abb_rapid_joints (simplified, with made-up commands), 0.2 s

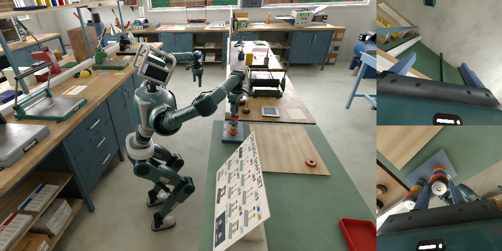R joints 144 46 -126 94 -56 95 87, 438 -275 189, 0 0 -100, -75 -66 0, 45. L joints 138 55 -117 103 -62 98 -137, 413 284 161, 0 0 -100, 0 100 0, 110. Torso joints 266. Base. Camera -134 -1245 807, 24 81 -54, 95 -31 -4
T_ROB_R: MoveAbsJ [144.2,46.5,-125.7,94.0,-55.6,95.4,86.6], v10, fine, tool0;
T_ROB_R: g_MoveTo 45.0;
T_ROB_L: MoveAbsJ [137.7,55.3,-116.5,102.7,-62.0,98.4,-136.7], v10, fine, tool0;
T_ROB_L: g_MoveTo 110.0;
Set_torso [266.2];
Set_base [0.0,0.0,0.0];

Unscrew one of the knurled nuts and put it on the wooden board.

T_ROB_R: MoveAbsJ [144.8,46.1,-126.9,93.7,-54.8,95.0,114.5], v30, fine, tool0;
Set_base [-0.1,0.2,0.0];
